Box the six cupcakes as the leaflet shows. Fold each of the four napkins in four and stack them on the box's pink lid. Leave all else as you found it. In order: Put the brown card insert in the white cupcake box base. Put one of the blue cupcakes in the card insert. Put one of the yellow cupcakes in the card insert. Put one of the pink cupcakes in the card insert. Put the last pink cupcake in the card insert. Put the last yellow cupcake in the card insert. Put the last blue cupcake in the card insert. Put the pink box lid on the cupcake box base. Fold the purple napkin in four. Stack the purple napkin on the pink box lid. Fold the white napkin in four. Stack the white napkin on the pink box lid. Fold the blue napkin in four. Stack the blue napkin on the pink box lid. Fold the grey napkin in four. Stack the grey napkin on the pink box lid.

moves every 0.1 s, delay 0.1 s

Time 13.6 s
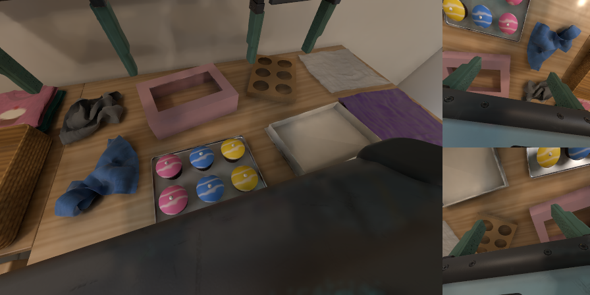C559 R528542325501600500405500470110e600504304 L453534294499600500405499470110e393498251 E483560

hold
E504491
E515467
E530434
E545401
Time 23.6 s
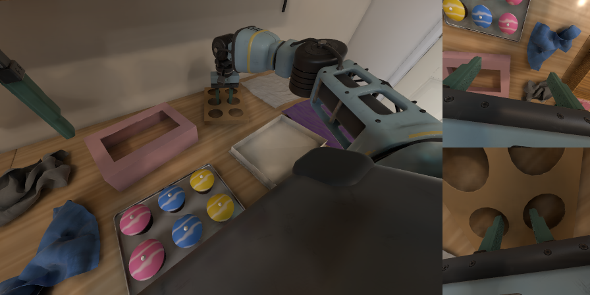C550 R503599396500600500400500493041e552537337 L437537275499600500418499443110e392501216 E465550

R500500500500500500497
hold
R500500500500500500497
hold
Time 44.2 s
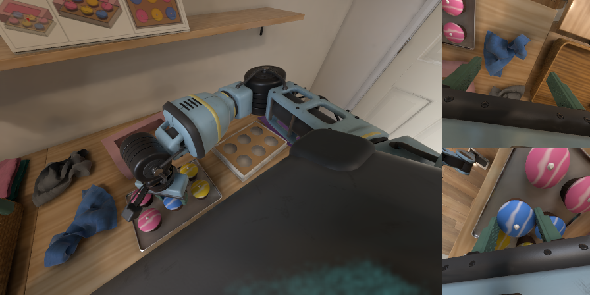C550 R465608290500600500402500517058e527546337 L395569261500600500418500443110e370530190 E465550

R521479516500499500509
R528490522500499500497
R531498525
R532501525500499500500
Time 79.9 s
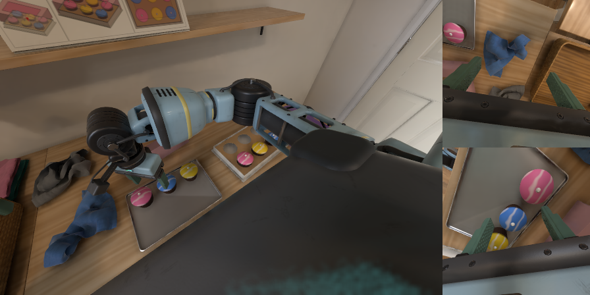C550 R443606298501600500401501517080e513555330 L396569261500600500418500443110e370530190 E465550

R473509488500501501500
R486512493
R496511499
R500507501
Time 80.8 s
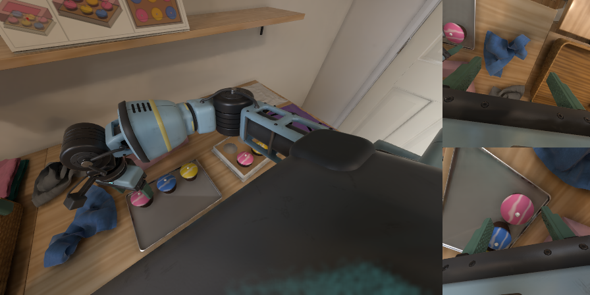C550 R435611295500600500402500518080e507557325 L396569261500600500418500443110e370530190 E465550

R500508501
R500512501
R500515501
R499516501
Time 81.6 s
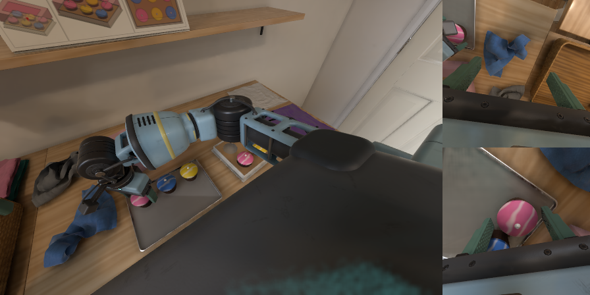C550 R435622296500600500402500518080e507563324 L396569261500600500418500443110e370530190 E465550

R500502500
R500501500
hold
hold
R500500500500500500497
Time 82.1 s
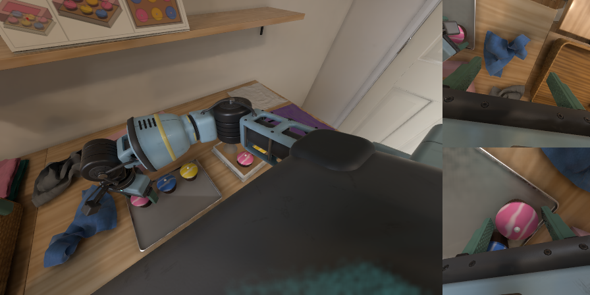C550 R435623295500600500402500518080e507563324 L396569261500600500418500443110e370530190 E465550

R500500500500500500496
hold
R500500500500500500497
hold
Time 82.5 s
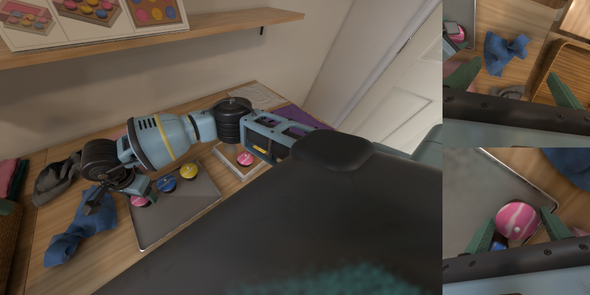C550 R435623295500600500402500518073e507563324 L396569261500600500418500443110e370530190 E465550

R500500500500500500497
hold
R500500500500500500497
hold
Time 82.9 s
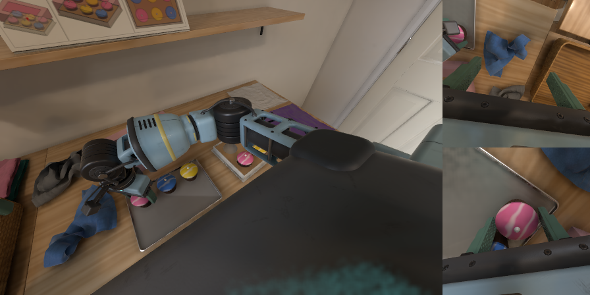C550 R435623295500600500402500518067e507563324 L396569261500600500418500443110e370530190 E465550

R500500500500500500497
hold
R500500500500500500497
hold
hold
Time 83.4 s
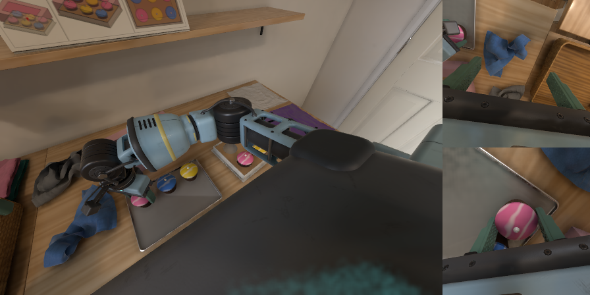C550 R435623295500600500402500518062e507563324 L396569261500600500418500443110e370530190 E465550

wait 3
R500500500500500500497
R500500500500500500496
R500500500500500500509
R500500500500500500497
hold
hold
R500500500500500500496
R500500500500500500509
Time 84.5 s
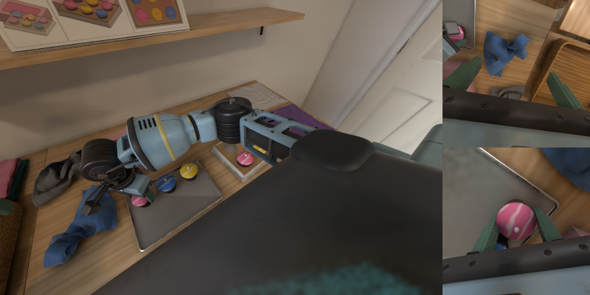C550 R435623295500600500402500518057e507563324 L396569261500600500418500443110e370530190 E465550

R500500500500500500497
R500500500500500500496
R500500500500500500509
R500498500500500500497
R500494500
R500486500500500500509
R500477500500500500497
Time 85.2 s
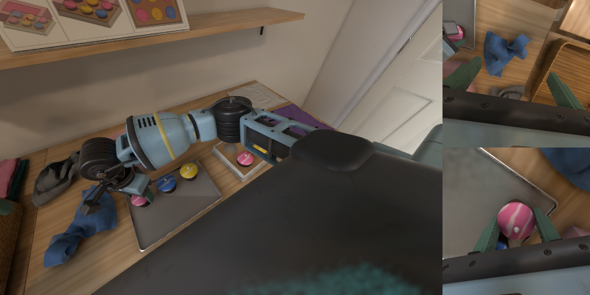C550 R435620295500600500402500518056e507561324 L396569261500600500418500443110e370530190 E465550

R500469500500500500496
R501464500499500500509
R505466504500499500497
R515474512
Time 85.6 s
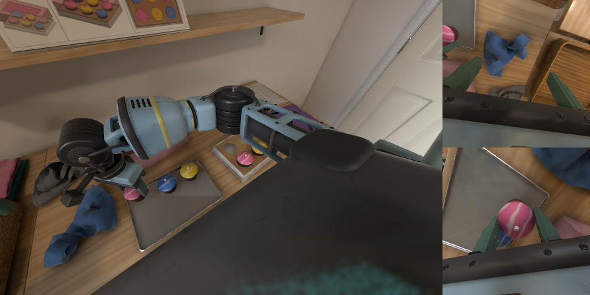C550 R436605296500600500401500517055e508554326 L396569261500600500418500443110e370530190 E465550

R524484518500500500496
R528494522500500500509
R531499524500499499497
R531501524500499499496
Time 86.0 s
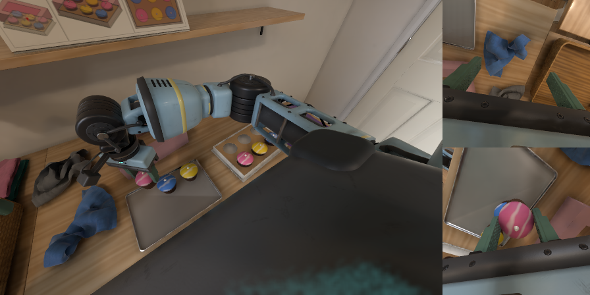C550 R448601305500600500401500516053e519552333 L396569261500600500418500443110e370530190 E465550

R531500523500499500509
R531500523500499500497
R531500524
R531501524500500499509
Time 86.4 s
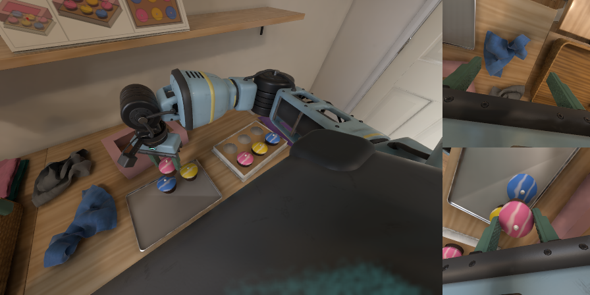C550 R462601315500600500401500515052e535553339 L396569261500600500418500443110e370530190 E465550

R531500524500499500500e535496507
R531500524500499500500
R531500523
R531501523
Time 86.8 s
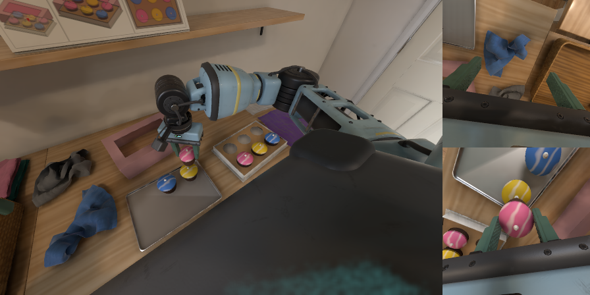C550 R475602326500600500401500514053e551552342 L395569261500600500418500443110e370530190 E465550

R530500524500499500500
R530500523
R531500523
R531500524500499499500
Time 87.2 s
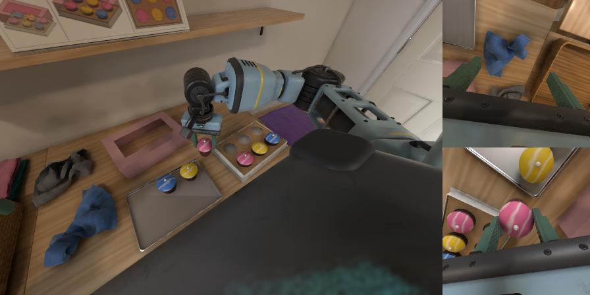C550 R489602336499600500401499513053e566552341 L395569261500600500418500443110e370530190 E465550

R531500524
R531500523
R531500523500499500500
R531500524
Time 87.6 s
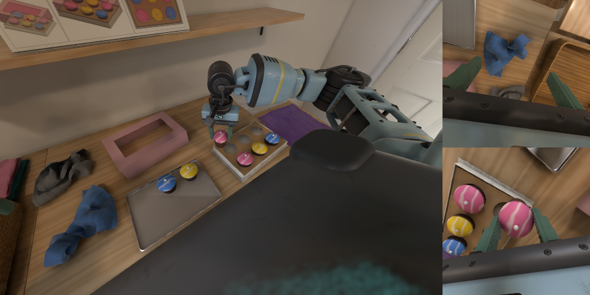C550 R503602346500600500401500512053e579551339 L395569261500600500418500443110e370530190 E465550

R531500524e526494492
R531500524
R530500524501499500500
R530500523
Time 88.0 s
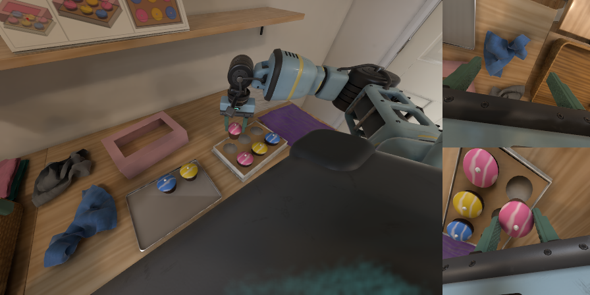C550 R516602357500600500401500511053e590549335 L396569261500600500418500443110e370530190 E465550

R531500523
R531500524
R531500524500499500500
R531500523
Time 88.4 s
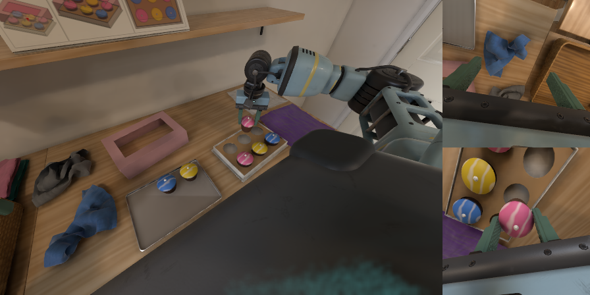C550 R530602367500600500400500510053e598549331 L396569261500600500418500443110e370530190 E465550

R530503522500499499500
R527510521
R520517516
R510524508
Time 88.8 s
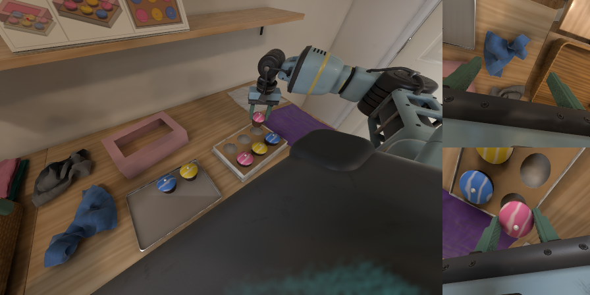C550 R541606376500600500400500509053e602550328 L396569261500600500418500443110e370530190 E465550

R502523502
R499516500
R500508500
R500503499
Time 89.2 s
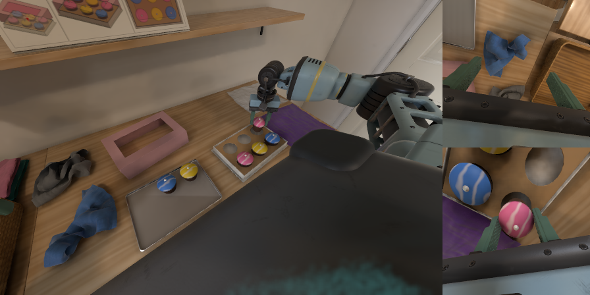C550 R542614376501600500400501509053e602552328 L396569261500600500418500443110e370530190 E465550

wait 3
R500500500
hold
R500502500
R500503500
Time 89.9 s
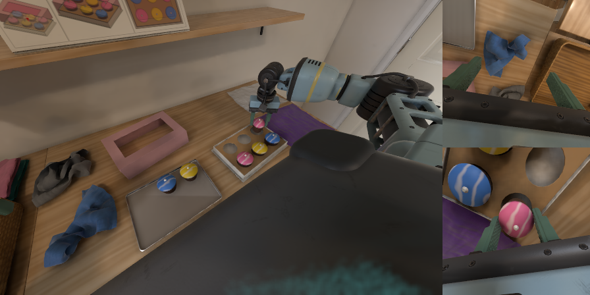C550 R542614376501600500400501509053e602552328 L396569261500600500418500443110e370530190 E465550

R500504500
R500504500
R500505500
R500505500
